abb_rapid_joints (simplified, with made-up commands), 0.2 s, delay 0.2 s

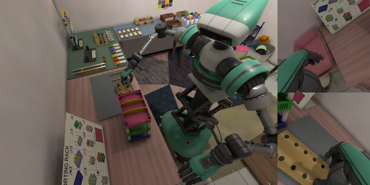R joints 71 76 -78 114 54 -50 43, 510 -295 120, 0 0 -100, 99 11 0, 29, tips 15 16 124, 15 77 125, 6 44 74, -10 40 66, -22 39 60. L joints -5 57 34 123 62 -85 12, 426 418 236, 0 -1 -100, -100 1 0, 96, tips 15 12 123, 21 -106 124, 4 -106 125, -13 -107 122, -28 -104 102. Torso joints 247. Base. Camera 668 486 907, -20 -62 -76, -94 35 -4
T_ROB_R: MoveAbsJ [70.7,76.1,-78.2,114.0,53.6,-50.1,43.1], v10, fine, tool0;
T_ROB_R: g_MoveTo 29.2;
T_ROB_R: Set_thumb [14.7,16.3,124.3];
T_ROB_R: Set_index [15.2,77.5,125.5];
T_ROB_R: Set_middle [6.4,43.5,74.0];
T_ROB_R: Set_ring [-9.8,39.8,65.6];
T_ROB_R: Set_little [-21.6,38.8,59.5];
T_ROB_L: MoveAbsJ [-5.4,57.2,33.8,122.7,62.3,-85.2,11.5], v10, fine, tool0;
T_ROB_L: g_MoveTo 96.0;
T_ROB_L: Set_thumb [15.0,12.0,123.1];
T_ROB_L: Set_index [21.1,-105.7,124.2];
T_ROB_L: Set_middle [4.0,-106.2,125.3];
T_ROB_L: Set_ring [-12.5,-106.9,121.5];
T_ROB_L: Set_little [-28.1,-104.4,102.2];
Set_torso [247.1];
Set_base [0.0,0.0,0.0];

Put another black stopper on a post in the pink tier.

T_ROB_R: MoveAbsJ [64.4,78.4,-80.8,108.5,50.9,-39.2,41.4], v150, fine, tool0;
T_ROB_R: g_MoveTo 29.0;
T_ROB_R: Set_thumb [14.8,16.1,124.3];
T_ROB_R: Set_index [15.1,77.0,125.9];
T_ROB_R: Set_middle [6.3,43.8,73.6];
T_ROB_R: Set_ring [-9.8,39.6,65.0];
T_ROB_R: Set_little [-21.2,38.8,58.9];
T_ROB_L: MoveAbsJ [-5.4,57.2,33.8,122.6,62.2,-85.2,11.5], v10, fine, tool0;
Set_base [0.1,0.2,0.0];
